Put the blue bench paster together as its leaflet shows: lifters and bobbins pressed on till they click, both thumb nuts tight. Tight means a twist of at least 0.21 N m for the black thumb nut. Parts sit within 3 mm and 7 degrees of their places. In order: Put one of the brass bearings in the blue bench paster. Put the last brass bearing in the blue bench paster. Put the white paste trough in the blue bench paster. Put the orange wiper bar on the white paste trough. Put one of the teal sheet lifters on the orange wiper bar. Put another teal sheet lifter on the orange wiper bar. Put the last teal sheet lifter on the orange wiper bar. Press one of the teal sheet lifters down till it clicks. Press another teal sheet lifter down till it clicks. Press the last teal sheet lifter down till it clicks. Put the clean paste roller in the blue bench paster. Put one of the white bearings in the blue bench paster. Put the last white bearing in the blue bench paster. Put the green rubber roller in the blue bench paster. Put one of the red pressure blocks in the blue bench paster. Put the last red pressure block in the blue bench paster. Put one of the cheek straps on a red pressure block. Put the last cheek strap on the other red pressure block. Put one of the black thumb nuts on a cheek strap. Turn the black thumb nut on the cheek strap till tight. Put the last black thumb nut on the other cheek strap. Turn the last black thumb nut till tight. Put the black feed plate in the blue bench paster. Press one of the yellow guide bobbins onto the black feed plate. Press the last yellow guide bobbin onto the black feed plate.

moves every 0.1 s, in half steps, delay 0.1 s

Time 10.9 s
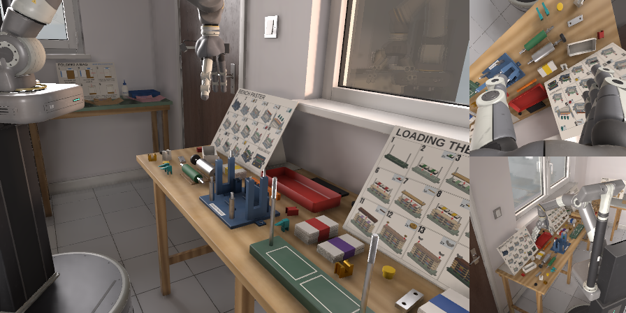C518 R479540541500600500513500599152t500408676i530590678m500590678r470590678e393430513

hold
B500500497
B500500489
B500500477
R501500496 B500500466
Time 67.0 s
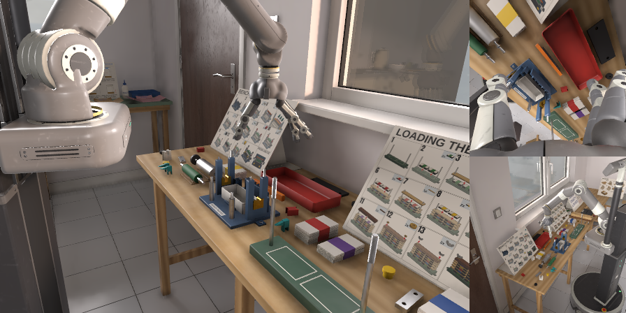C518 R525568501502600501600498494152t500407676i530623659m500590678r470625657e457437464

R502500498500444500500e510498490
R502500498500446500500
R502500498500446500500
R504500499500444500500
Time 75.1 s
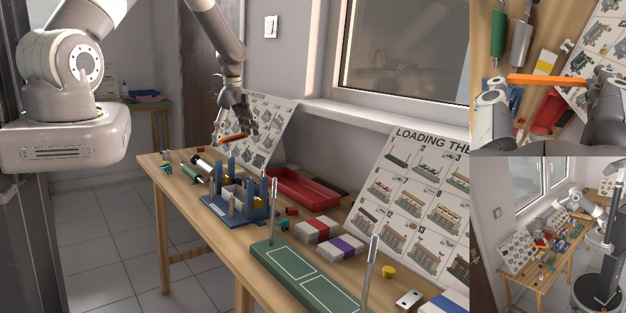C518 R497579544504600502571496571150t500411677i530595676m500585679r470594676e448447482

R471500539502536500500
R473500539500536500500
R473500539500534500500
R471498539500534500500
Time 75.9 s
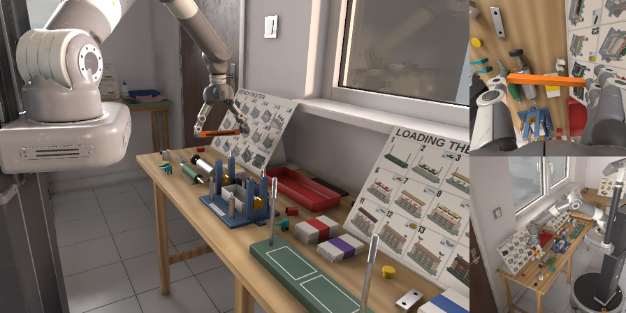C518 R485579560505600500597496526150t500411677i530595676m500585679r470594676e437454492

R473500539500534500500
R471502539500534500500
R473502539500534500500
R473504539500534500500
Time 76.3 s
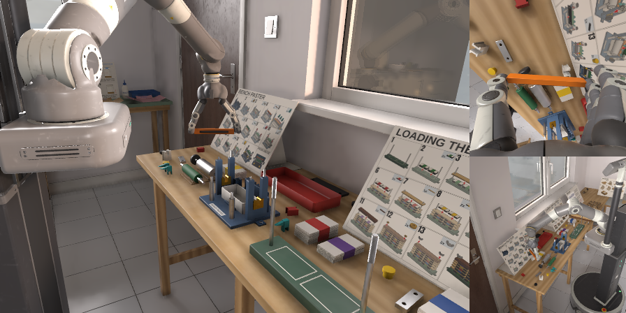C518 R479580569504600498600496498150t500411677i530595676m500585679r470594676e432459497

R473508537500534498500
R471512539502534498500
R473520539502534500500
R475532537500534500500
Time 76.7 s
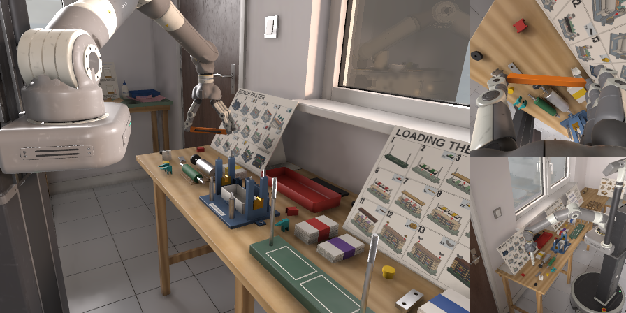C518 R473582578504600497596495471150t500411677i530595676m500585679r470594676e427467502

R479552530500528500500
R485574519500518500500
R494584509502510500500
R500576502e500548516
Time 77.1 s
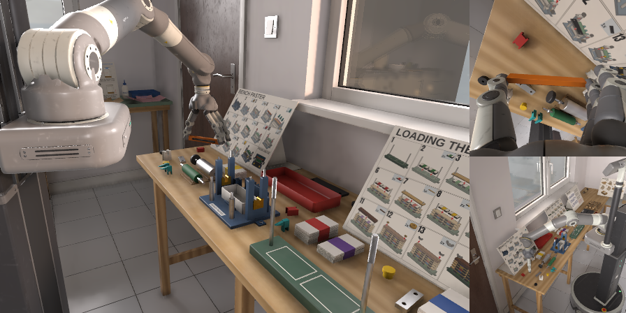C518 R469598584503600496588495453150t500411677i530595676m500585679r470594676e426483509

R500560500
R500546500
R502534498
R500522498
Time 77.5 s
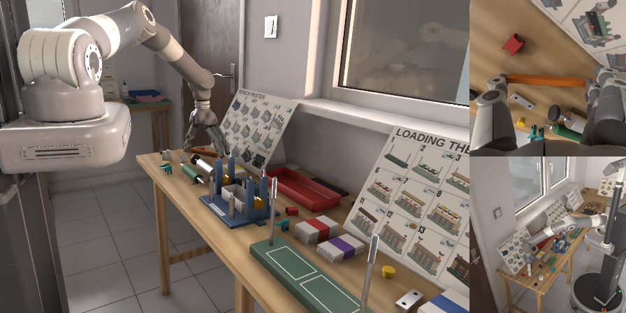C518 R469608584503600496588495453150t500411677i530595676m500585679r470594676e426489510

R500512500
hold
hold
hold
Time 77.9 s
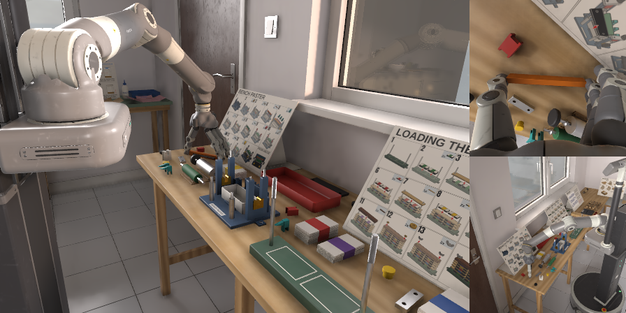C518 R469610584503600497588496453150t500411677i530595676m500585679r470594676e427491511

Rt500510503m500483504
R498504498498502498500t500499500m500500501
Rm500501500
Rm500501500
hold
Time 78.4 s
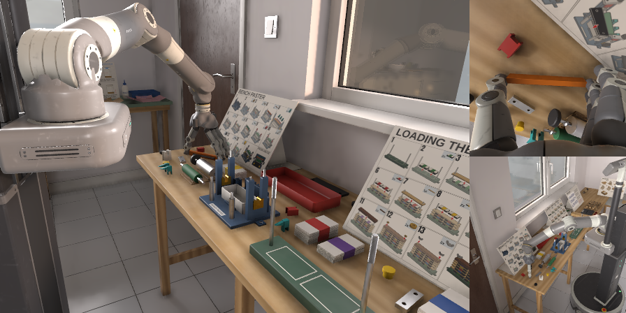C518 R469610584503600497588496453152t500409676i530595676m500587679r470594676e427491511

R500500500
R500490500m500499501
R500476498t500502501
R498460498
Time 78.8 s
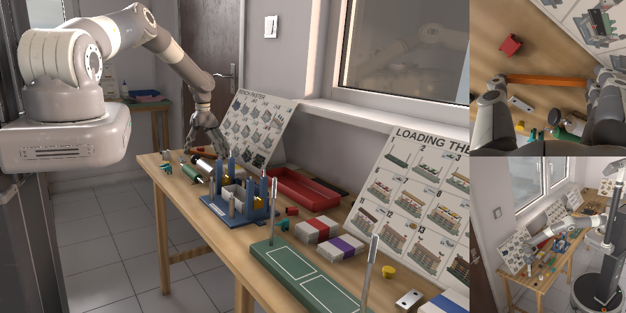C518 R469609584503600497588496453152t500409677i530595676m500588678r470594676e427491511

R498450498498498500500i500504498m500500501r500504498
R497458493496490501500t500499499i500515492m500502499r500515492
R493468486494482501500t500501499i500530481m500498499r500530481
R488482479492474500500t500509499m500490499
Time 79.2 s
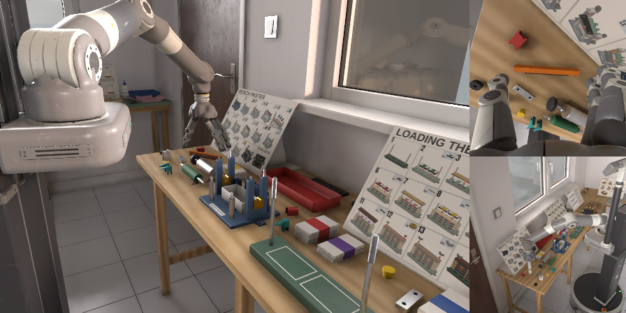C518 R468600582503600495590495458152t500411677i530603672m500588679r470603672e426484509

R485488474492466500500t500510499m500490499
R482496469489460502500t500509499m500490499
R480496469487458501500t500506499m500490499
R482498471485458501500t500505499m500489500
